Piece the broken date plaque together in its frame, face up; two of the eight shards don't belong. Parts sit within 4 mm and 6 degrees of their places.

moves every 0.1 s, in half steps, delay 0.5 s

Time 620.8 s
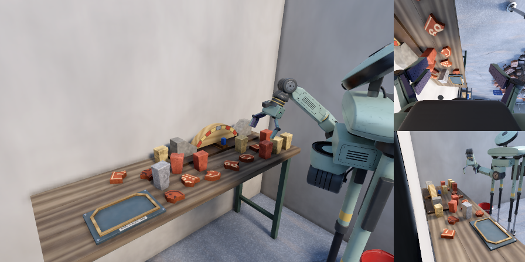C521 R579602508458590488550512414120e673605507

hold
B504502500
B513506500
B526513500
B539519500
B548523500
B553525500
B555526500
B552525500
B545522500
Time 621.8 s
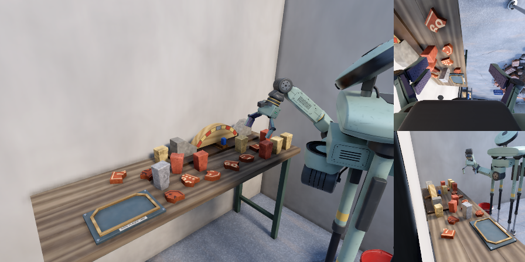C521 R571602508458590488550512414120e667605507

B535517500
B524512500
B511505500
hold
hold
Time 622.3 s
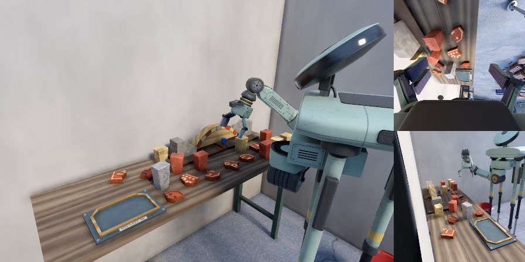C521 R539603509458590488550512414120e636605507

hold
hold
hold
hold
R507504508506494501479e508498493
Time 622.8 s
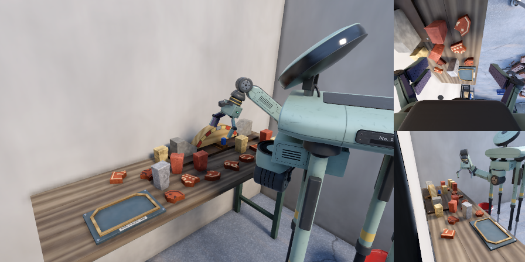C521 R530602509458590488550512414120e624605508

R517512518512488502500e523502483
R533526536524478502500e543502466
R547540552534468500500e560494448
R561556569545456497500e560516446
R571568579550450491500e554536450
R579578585551444484500e546544452
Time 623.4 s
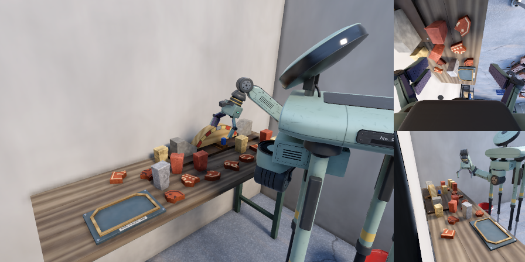C521 R530603510458590489552514415119e625605507

R581580586551442477500
R578578583545444472500e510584485
R577580582540444467500e493596496
R574584582532444465500e488590496
R573584580527446462500e487576495
